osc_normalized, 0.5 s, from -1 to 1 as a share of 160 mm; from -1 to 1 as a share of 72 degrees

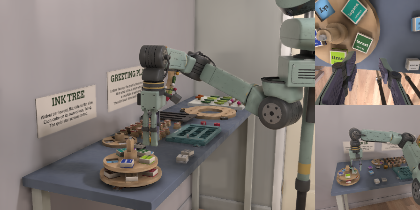R 624 168 120, 1 0 -100, -20 -98 0, 42. Camera 445 1316 450, 14 -97 -19, -99 -14 0

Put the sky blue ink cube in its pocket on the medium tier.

[0.195, -0.692, -0.153, 0.000, 0.004, 0.124, 0.31]
